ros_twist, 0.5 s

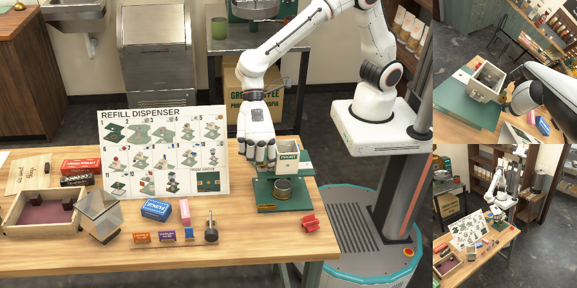R 540 346 155, -1 0 -100, -1 100 0, 9, tips 6 44 177, 38 86 179, 9 63 99, -14 59 88, -30 58 80. Base. Camera 705 1273 940, -2 -80 -61, -100 5 -3

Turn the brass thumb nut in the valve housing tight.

twist: {linear: {x: 0.000, y: 0.000, z: 0.000}, angular: {x: 0.00, y: 0.00, z: 0.00}}
gripper: {position: 0.000}
thumb: {thumb_x: 0.023, thumb_y: 0.017, thumb_z: -0.001}
index: {index_x: -0.013, index_y: -0.019, index_z: -0.005}
middle: {middle_x: 0.000, middle_y: 0.000, middle_z: 0.000}
ring: {ring_x: 0.000, ring_y: 0.000, ring_z: 0.000}
little: {little_x: 0.000, little_y: 0.000, little_z: 0.000}
cmd_vel: {linear: {x: 0.000, y: 0.000}, angular: {z: 0.000}}
